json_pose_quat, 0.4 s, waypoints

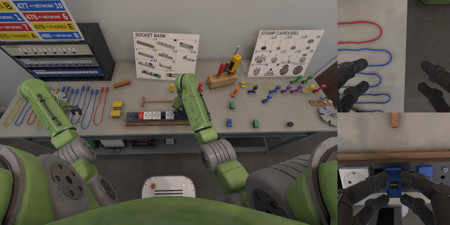R 497 -81 87, 0 0 -100, 0 -100 0, 13, tips 18 -14 147, 18 15 147, -18 17 146, -18 -15 146. L 435 493 125, 0 0 -100, -100 3 0, 74, tips 18 45 146, 18 -45 147, -18 -45 147, -18 45 147. Base. Camera 99 0 794, 49 -1 -87, -2 -100 0
{"right": {"position": [0.497, -0.081, 0.087], "rotation": [0.000, -1.000, -0.001, -0.001], "gripper": 0.013, "thumb": [0.018, -0.014, 0.147], "index": [0.018, 0.015, 0.147], "middle": [-0.018, 0.017, 0.146], "ring": [-0.018, -0.015, 0.146]}, "left": {"position": [0.435, 0.493, 0.125], "rotation": [0.000, -0.695, 0.719, 0.002], "gripper": 0.074, "thumb": [0.018, 0.045, 0.146], "index": [0.018, -0.045, 0.147], "middle": [-0.018, -0.045, 0.147], "ring": [-0.018, 0.045, 0.147]}, "base": [0.000, 0.000, 0.000]}

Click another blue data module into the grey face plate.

{"right": {"position": [0.497, -0.081, 0.075], "rotation": [-0.002, -1.000, -0.007, -0.001], "gripper": 0.000, "thumb": [0.018, -0.005, 0.147], "index": [0.018, 0.007, 0.147], "middle": [-0.018, 0.010, 0.146], "ring": [-0.018, -0.007, 0.147]}, "left": {"position": [0.434, 0.492, 0.125], "rotation": [0.001, -0.695, 0.719, 0.002], "index": [0.018, -0.044, 0.146], "middle": [-0.018, -0.044, 0.146], "ring": [-0.018, 0.044, 0.146]}, "base": [0.000, 0.001, 0.000]}
